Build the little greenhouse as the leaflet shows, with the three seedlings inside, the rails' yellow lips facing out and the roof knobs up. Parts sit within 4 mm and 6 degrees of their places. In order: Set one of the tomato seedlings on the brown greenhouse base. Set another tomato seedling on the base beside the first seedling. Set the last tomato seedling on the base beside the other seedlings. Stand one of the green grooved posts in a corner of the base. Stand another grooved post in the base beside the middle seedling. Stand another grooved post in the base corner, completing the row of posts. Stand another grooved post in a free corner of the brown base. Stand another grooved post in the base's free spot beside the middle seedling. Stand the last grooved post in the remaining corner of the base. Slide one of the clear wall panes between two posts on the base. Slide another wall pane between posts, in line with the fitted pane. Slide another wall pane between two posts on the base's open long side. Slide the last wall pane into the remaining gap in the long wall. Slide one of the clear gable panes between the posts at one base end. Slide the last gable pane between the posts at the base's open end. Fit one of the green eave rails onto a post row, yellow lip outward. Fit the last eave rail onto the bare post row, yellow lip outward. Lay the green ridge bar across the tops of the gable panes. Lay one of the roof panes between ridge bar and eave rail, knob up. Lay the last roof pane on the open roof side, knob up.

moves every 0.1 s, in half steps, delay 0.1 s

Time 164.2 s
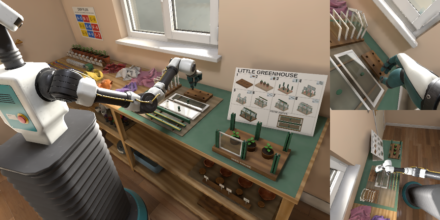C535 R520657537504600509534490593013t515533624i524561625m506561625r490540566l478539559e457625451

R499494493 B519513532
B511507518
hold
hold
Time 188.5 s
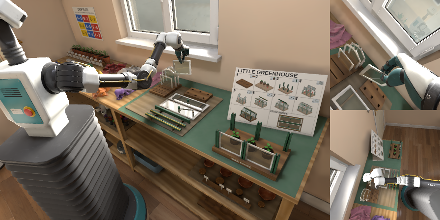C535 R510631567505599511537488592000t515539624i524552625m506552625r490542556l478542551e452613482

hold
B499499498
B496495494
B491489487
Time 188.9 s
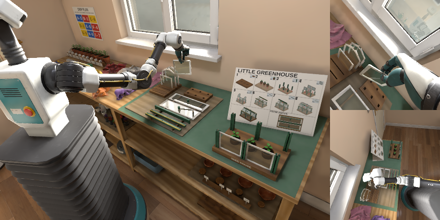C535 R511631567505599511538488592000t515539624i524552625m506552625r490542556l478542551e453613480

B486483480
B482478474
B478474468
B475471464
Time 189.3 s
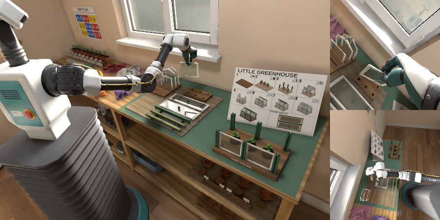C535 R526631548506599511544488589000t515539624i524552625m506552625r490542556l478542551e464613463

B472468461
B472467460
B472467460
B472468461
